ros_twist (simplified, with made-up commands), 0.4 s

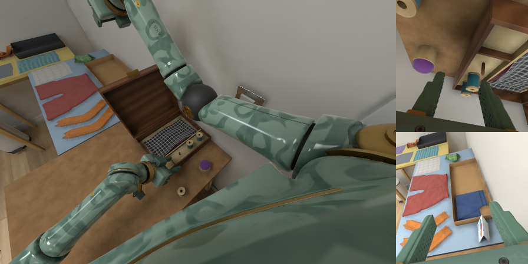R 715 -26 477, 84 25 -47, 28 -96 0, 73. L 335 -31 106, 23 -63 -74, 94 33 1, 47. Base. Camera 112 -32 620, 51 -25 -82, -45 -89 0

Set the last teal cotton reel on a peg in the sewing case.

right_twist: {linear: {x: 0.000, y: 0.000, z: 0.000}, angular: {x: 0.00, y: 0.00, z: 0.00}}
right_gripper: {position: 0.073}
left_twist: {linear: {x: -0.082, y: 0.057, z: -0.008}, angular: {x: 0.00, y: -0.01, z: -0.17}}
left_gripper: {position: 0.047}
cmd_vel: {linear: {x: 0.000, y: 0.000}, angular: {z: 0.000}}
